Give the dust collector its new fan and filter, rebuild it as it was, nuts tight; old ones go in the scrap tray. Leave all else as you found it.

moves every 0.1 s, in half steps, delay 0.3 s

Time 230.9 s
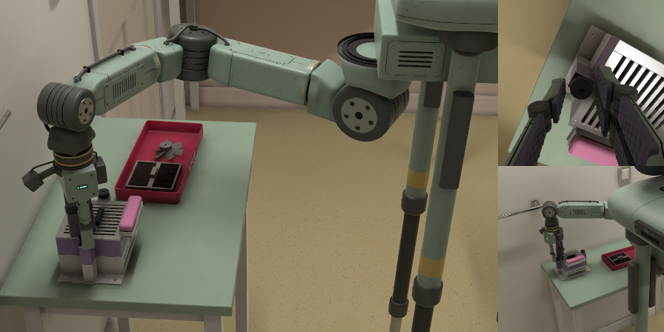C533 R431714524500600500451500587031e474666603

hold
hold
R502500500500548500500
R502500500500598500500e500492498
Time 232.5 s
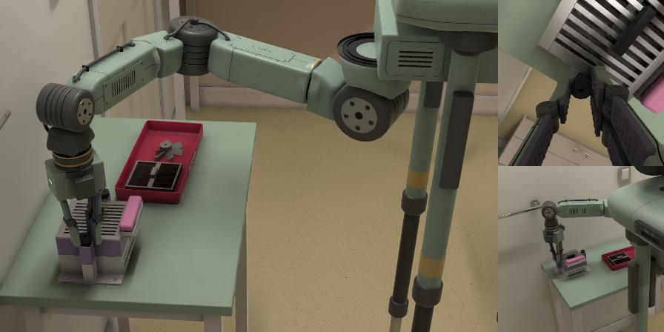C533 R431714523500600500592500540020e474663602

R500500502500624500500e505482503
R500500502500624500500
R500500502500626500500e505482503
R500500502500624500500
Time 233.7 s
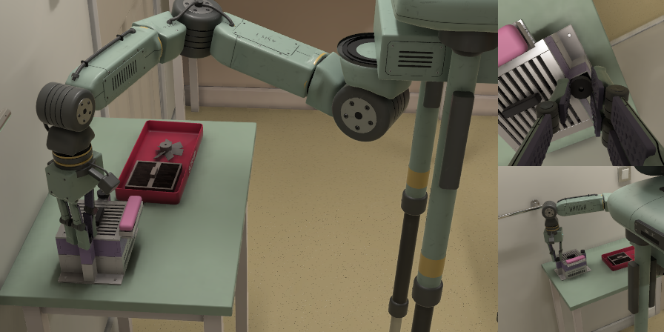C533 R431714524500600500440500420020e476652602

R502500500500584500500
R502500500500544500500e504486499
R500500500500516502500
hold
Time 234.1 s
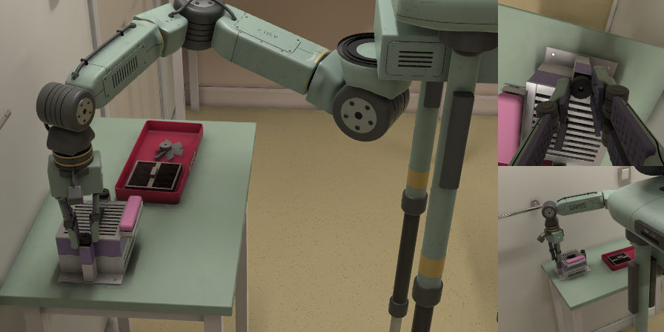C533 R431714524500600500400500493021e477648602

R500500500500500500500
hold
hold
hold
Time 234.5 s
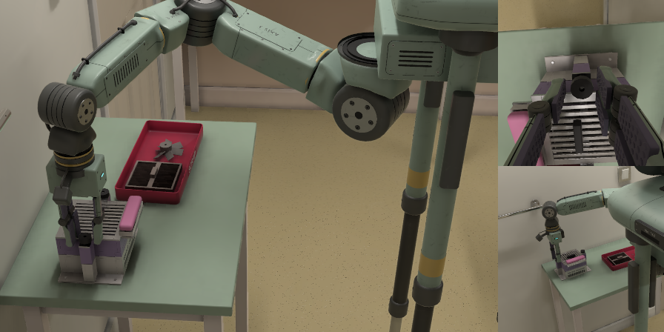C533 R431714524500600500401500513031e477646601

R500500500500452500500
R500500500500402500500e495522505
R500500500500378500500
R500500500500378500500e495522503
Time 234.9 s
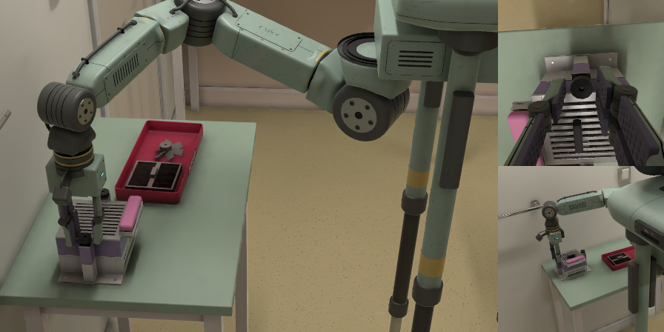C533 R431714524500600500401500511031e477646601

R498502500500378500500
R498500500500376500500e497520503
R498500500500374500500
R500500498500378500500e496518499
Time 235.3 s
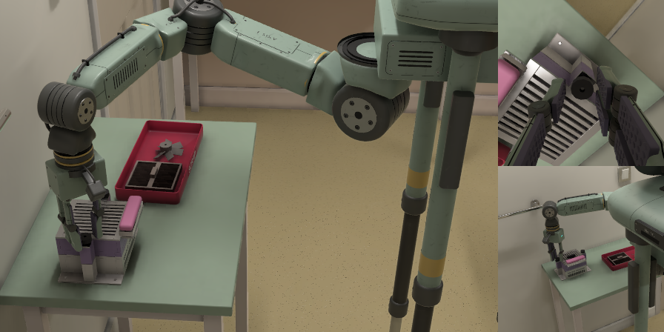C533 R431714524500600500426500433031e476651602

R500500498502378500500
R500500498500376502500e495514497
R500500500500374500500
R500500500500378500500e499514502
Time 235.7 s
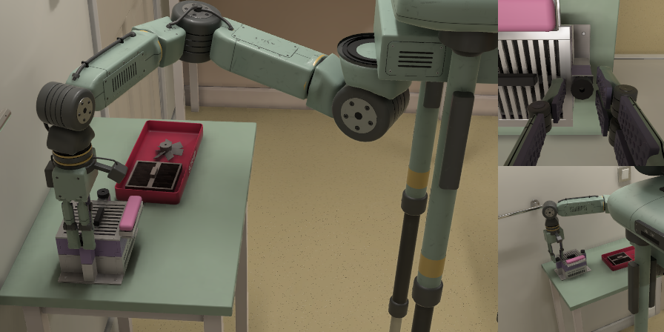C533 R431714524500600500504500400031e475656603

R500500498500376500500
R500500498500378500500e498512499
R502502500500376500500
R500500500500376502500e498510499
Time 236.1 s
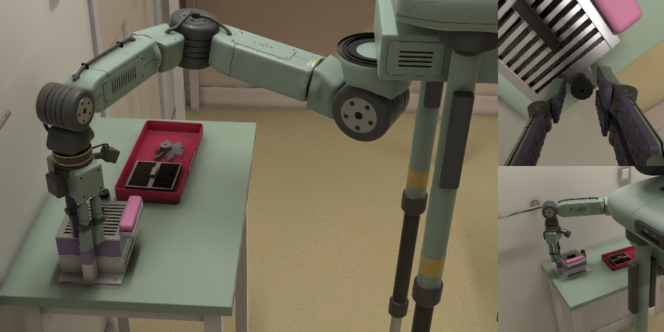C533 R431714524500600500579500439031e475659603

R500500500500376502500
R502500500500374500500e497506497
R502502500500376500500
R500500500500376500500e497510497
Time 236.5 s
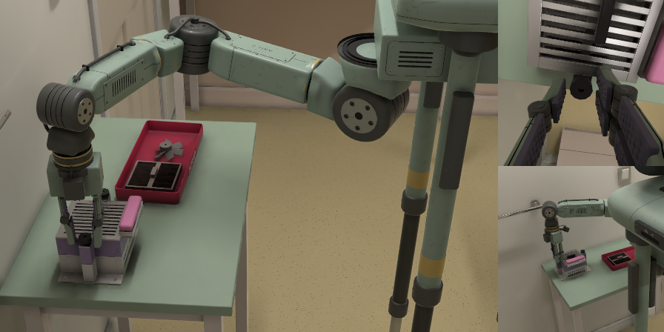C533 R431714523500600500595500532031e474663603

R500500502500376500500
R500500502500376500500e500504502
R502500500500376500500
R502500500500376502500
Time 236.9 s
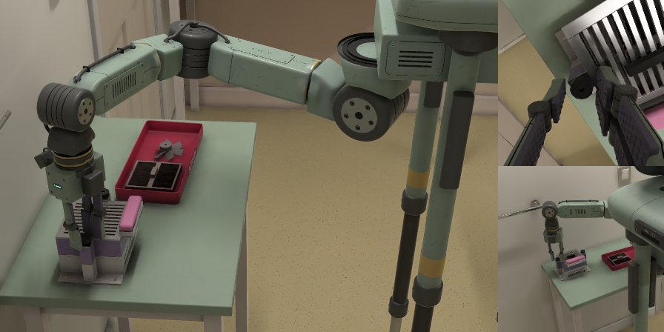C533 R431714523500600500546500589031e474664602

R500500500500376500500e500508502
R499500502500380500469
R500500502500418500500
R502500500500456500500
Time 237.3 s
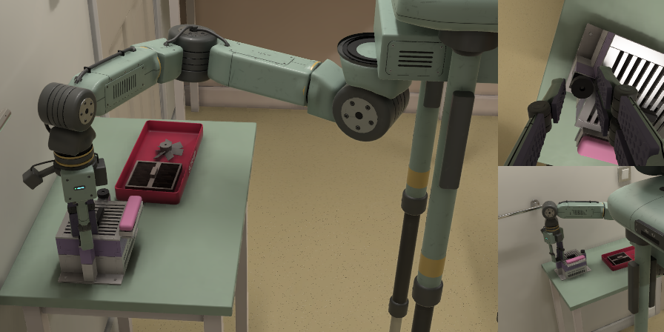C533 R431714523500600500451500587031e474667603

R500500500
R500498498500496500500
hold
hold
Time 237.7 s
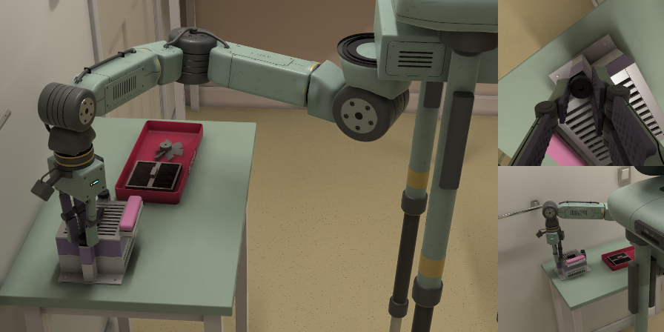C533 R431714524500600500421500561021e473668603

hold
hold
R500498498500548500500e500492498
R500498498500598500500
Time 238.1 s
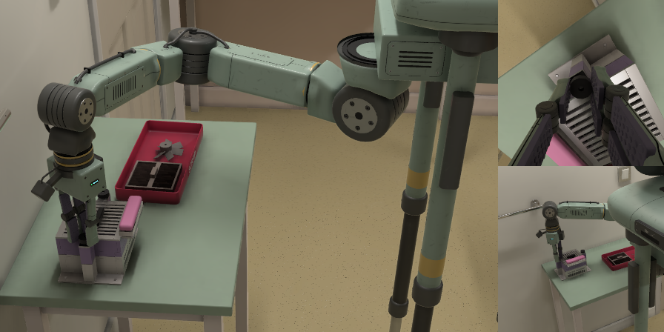C533 R431714524500600500421500561020e473668602

R500498498500622500500e502486501
R500498498500624500500
R500498498500624500500e502486501
R498498499500624502500
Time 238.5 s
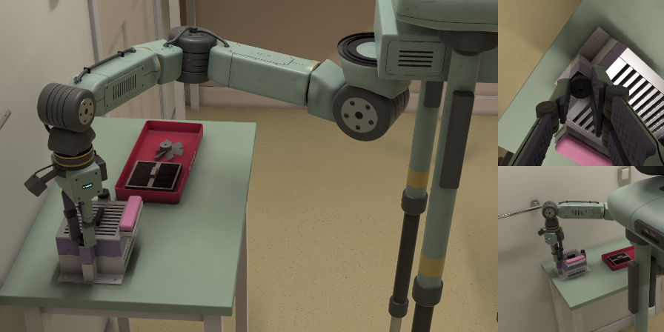C533 R431714524500600500453500588020e473667602

R498498499500624502500e500490498
R498498499500618500500e500490498
R498498500500592500500
R498498500500564500500
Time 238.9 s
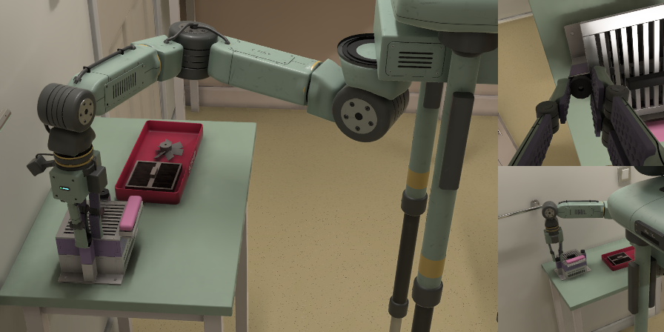C533 R431714523500600500537500593020e474665602

R498498500500544500500
R498498500500542500500e502490501
R499498502500540500500
R499498502500546500500
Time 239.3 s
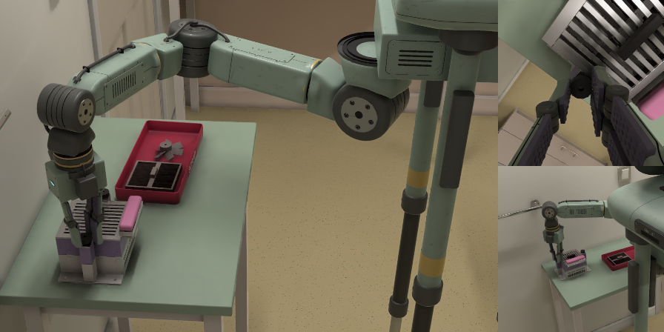C533 R431714523500600500583500556020e474664602

R499498502500574500500
R499498502500602500500e502486500
R499498502500618500500
R499498502500624500500e501482498
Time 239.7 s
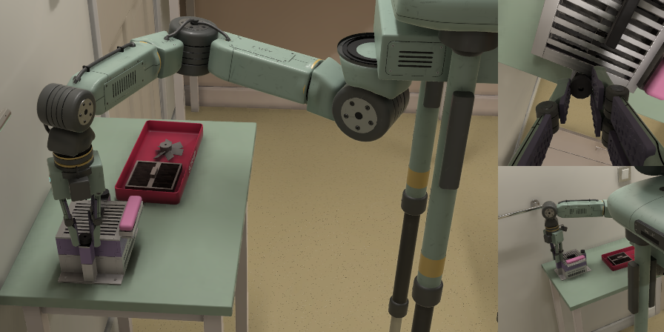C533 R431714523500600500597500526020e474663603

R499498504500624500500
R501498504500624500500e505480503
R501498504500622500500
R501498504500622498500e504480501
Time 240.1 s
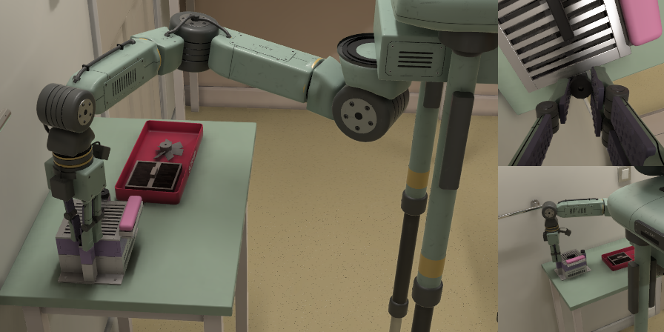C533 R431714523499600500577500437020e474660603

R503498503500626498500
R503498503500626498500e504480499
R502498501500622500500
R504498501500622500500e506476501
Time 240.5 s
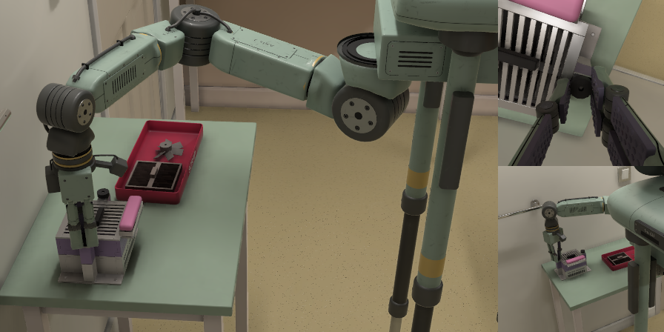C533 R431714524499600500513500401020e475657603

R504498501498624500500
R504498501498622500500e508470500
R504498499498624500500
R504498499500616500511
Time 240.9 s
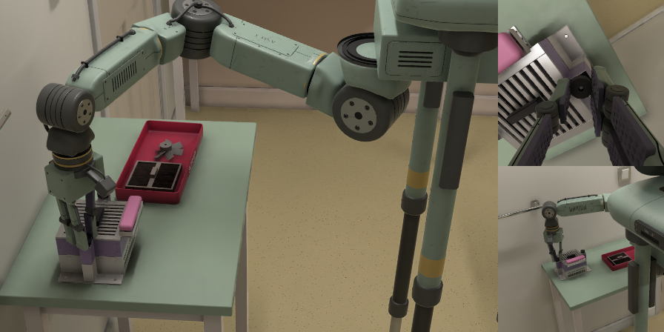C533 R431714524500600501432500427020e476653602

R502498500500582500500e503484495
R502500500500542500500
R500500500498516500500
hold
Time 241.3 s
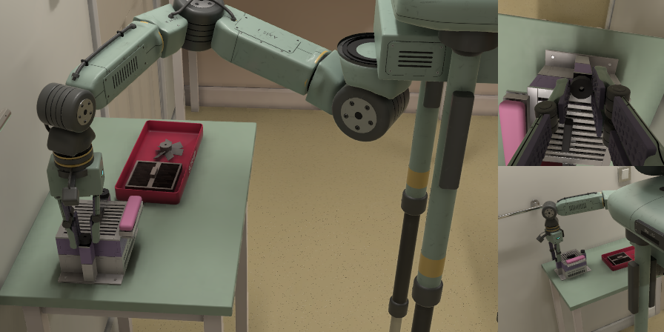C533 R431714524500600501400500502024e477649602

hold
hold
R500500500500452500500
R500500500500404500500e497516503
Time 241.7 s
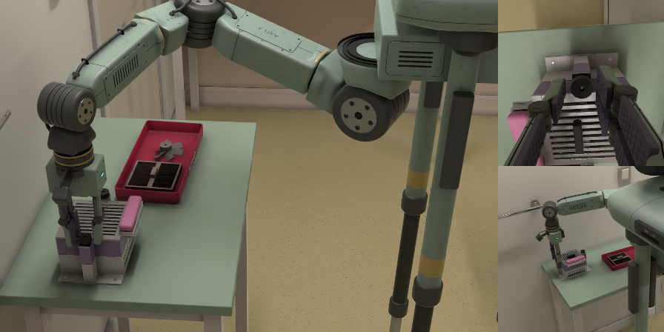C533 R431714524500600500401500513031e477647602

R498500500500380500500
R498500500502380500500e494520501
R500502500500378500500
R500500500500378500500e497518503
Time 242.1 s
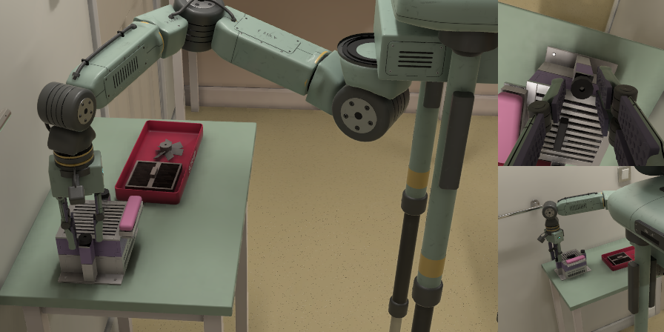C533 R431714524500600500404500471031e477649602

R498502500500378500500
R500498498500380502500e496516499
R500500498500378500500
R500500500500380500500e498512500
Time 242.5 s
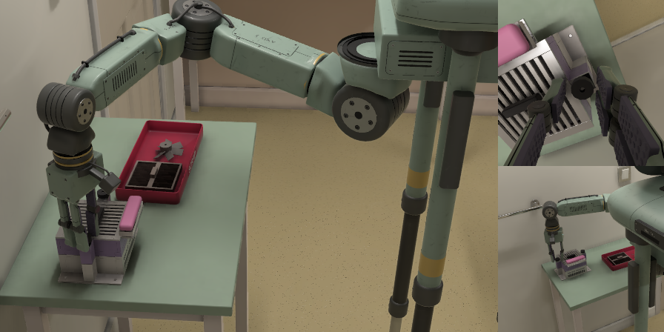C533 R431714524500600500459500409031e476654603

R500502500500378500500
R500500500500378502500e498512500
R500500498500378500500
R500500498502378500500e498512499
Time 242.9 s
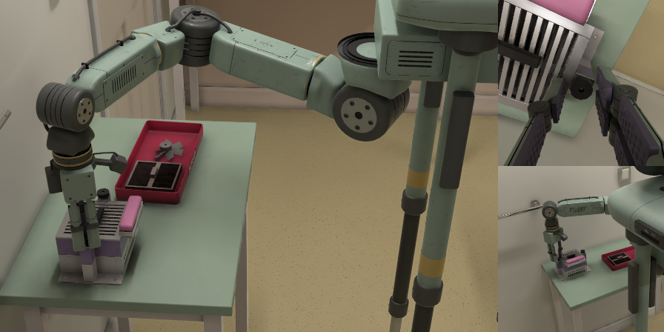C533 R431714524500600500543500410031e475658603

R500500498500380500500
R500500500500380500500e498510499
R502500500500378500500
R502500500500380502500e498510499
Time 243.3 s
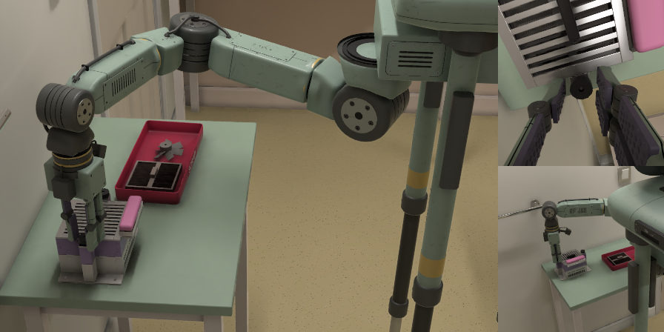C533 R431714523500600500597500474031e474661602

R502500500500382500500
R500500502500378500500e500504502
R500502500500380500500
R500500500500378500500
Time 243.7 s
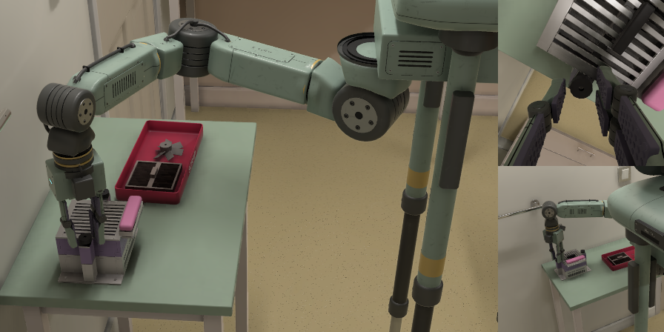C533 R431714523500600500582500557031e474664602

R502500500500378500500e500506502
R500500502500384500469
R500500502500420500500
R500500500500458500500
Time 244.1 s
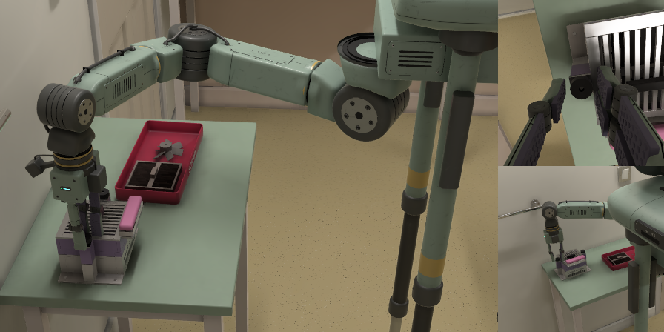C533 R431714523500600500500500600031e474666602

R500500500500484500500
hold
R500500500500500500500
hold
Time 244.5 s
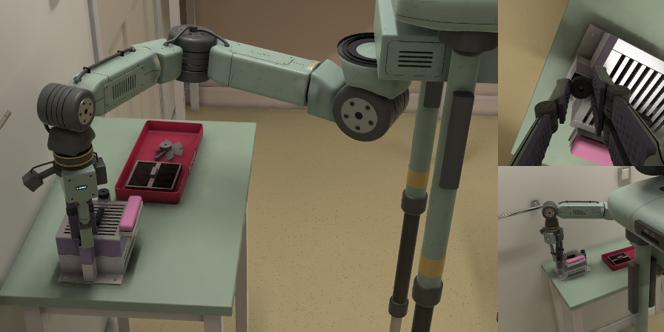C533 R431714524500600500462500592021e473667602

hold
hold
R500500500500548500500e500492498
R500500500500596500500
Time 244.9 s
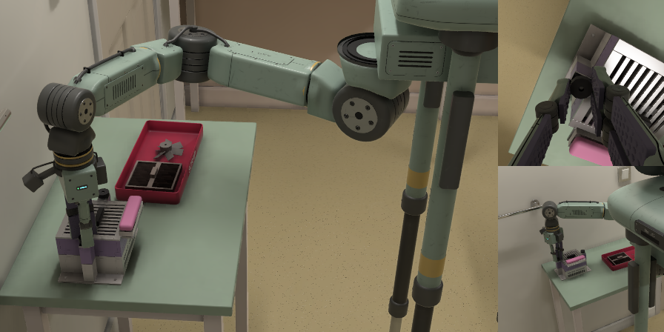C533 R431714524500600500462500592021e473667602

R500500498500622500500e502486501
R500500498500622500500
R498500500500622500500
R498500500500620500500e500492498
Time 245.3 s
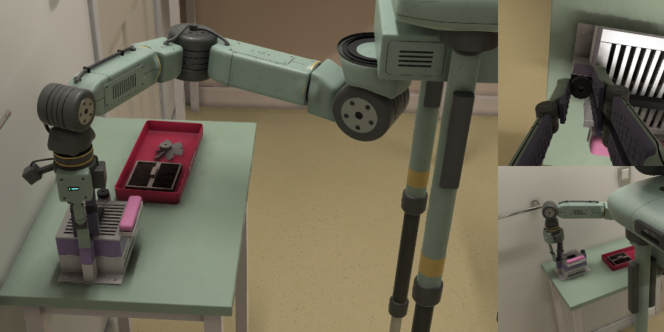C533 R431714523500600500514500599021e474665602

R498500500500622500500
R498500500500620500500e502482500
R498500500500622500500
R499500502500624500500
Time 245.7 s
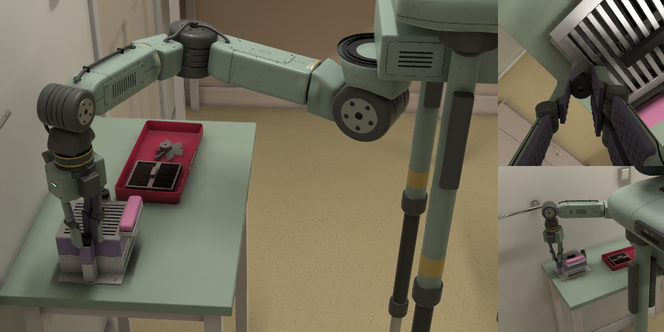C533 R431714523500600500578500563021e474664602

R499500502500620500500e502488501
R500500502500620500500
R500500502500620500500e501482498
R500500502500624500500
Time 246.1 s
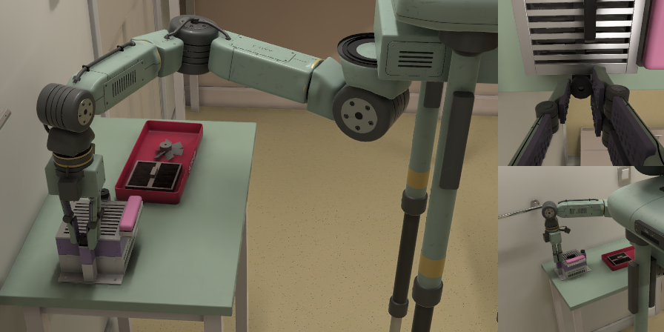C533 R431714523500600500598500481021e474662603

R500500502500622500500e504480501
R500500502500624500500
R500500502500620500500e504480499
R502500501500618500500
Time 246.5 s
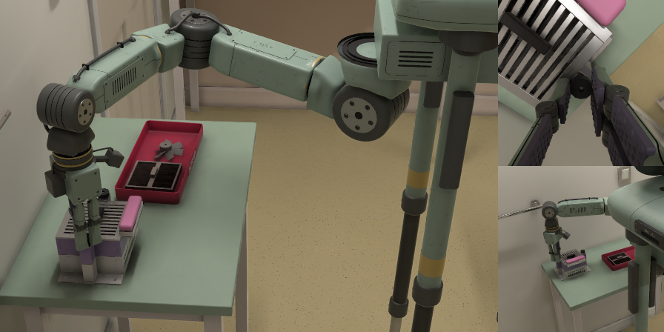C533 R431714524499600500549500413021e475659603

R502500501500594500500e504484501
R502500501500566500500
R502500501500538498500
hold
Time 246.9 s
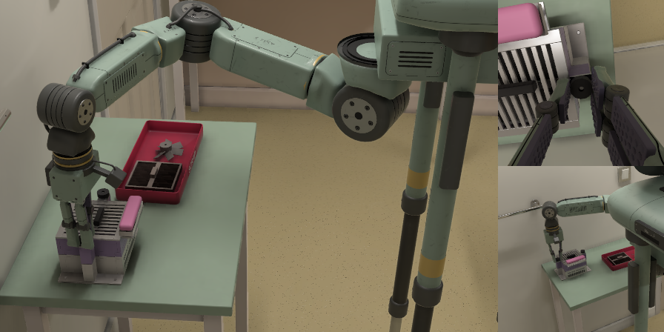C533 R431714524499600500469500405021e475655602

hold
hold
R500500502500518500500
R502500501500538500500e502490500
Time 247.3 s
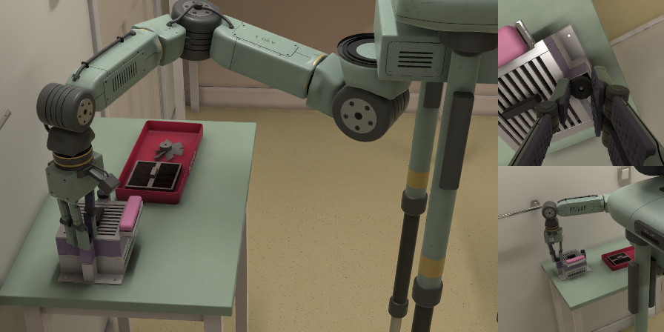C533 R431714524500600500448500414020e476654602

R502500501500550500500
R502500501500550500500
R500500502500550500500
R500500502500546500500e501488498
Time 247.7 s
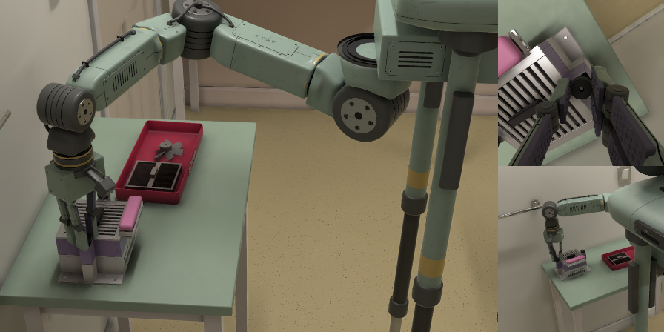C533 R431714524500600500431500428020e476653603

R500500502500530500500
hold
R500500502500504500500
hold
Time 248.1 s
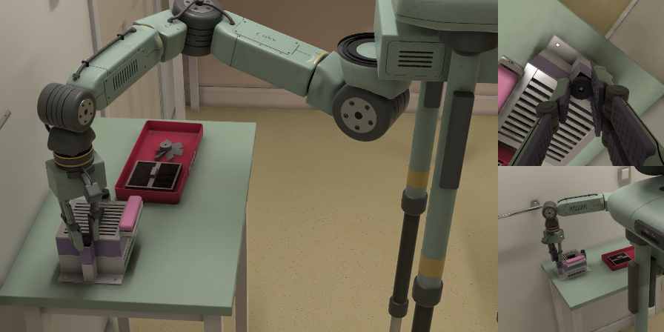C533 R431714524500600500414500449020e476652602

hold
R500500500500500500500
hold
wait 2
R500500500500500500512
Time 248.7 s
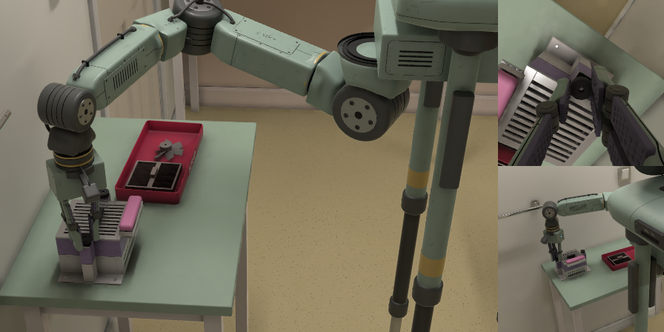C533 R431714524500600500412499452020e476651602

hold
hold
hold
hold
R500498500
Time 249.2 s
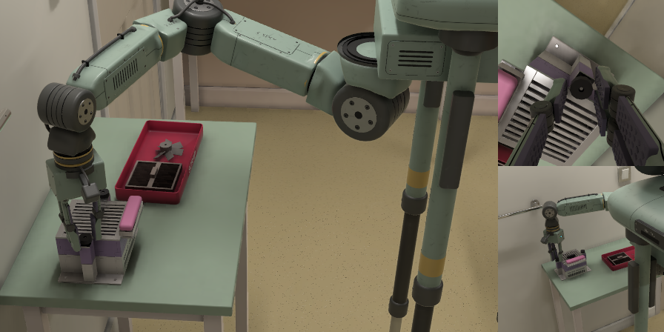C533 R431714524500600500412500452032e476651602

R500494502
R500482502
R502468501
R520440505
R543412514502500500540e527448518
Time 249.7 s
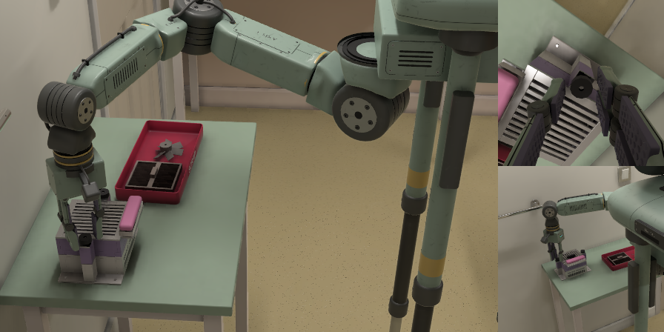C533 R431714524500600500412499452032e476651602

R565398523502500500540e539440532
R579402528500500500540e544446539
R570426524500500498540e534474537
R554448518500500498540e516500525
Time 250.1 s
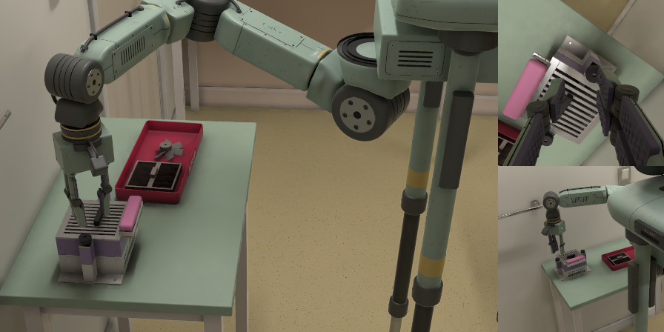C533 R437700526499600500412500452036e479645604

R529474509501500498540e501512512
R511490503501500498540
R500500500500502498540
R500502500500500500538
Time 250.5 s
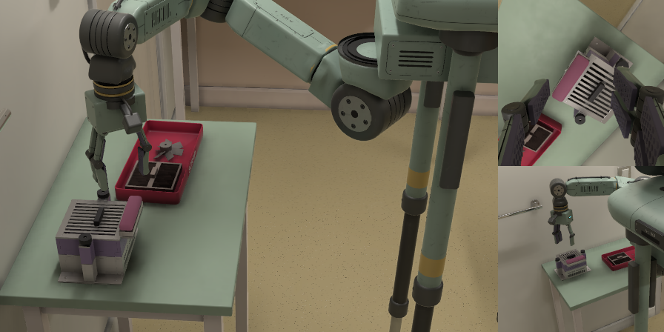C533 R450685530499600500413499452068e486639612

R500500500500500500500
hold
hold
hold
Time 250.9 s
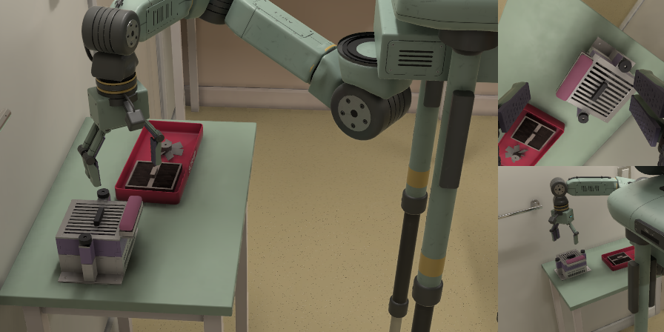C533 R450685530500600500412500452108e486640612

hold
hold
hold
hold
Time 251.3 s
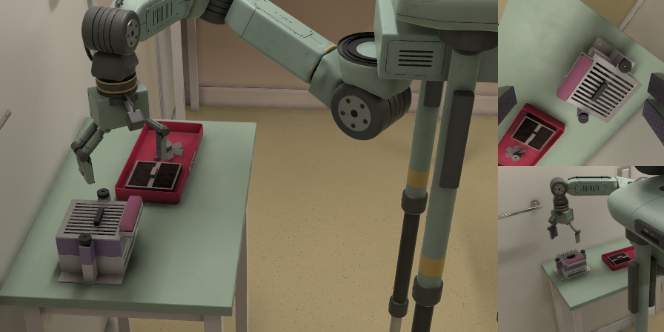C533 R450685530500600500412500452120e486640612

hold
hold
hold
hold
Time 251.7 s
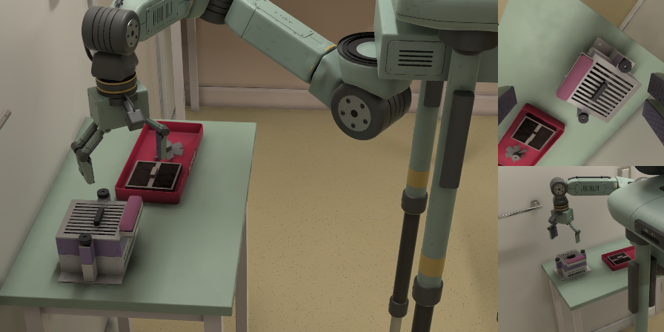C533 R450685530500600500412500452120e486640612

hold
hold
hold
hold
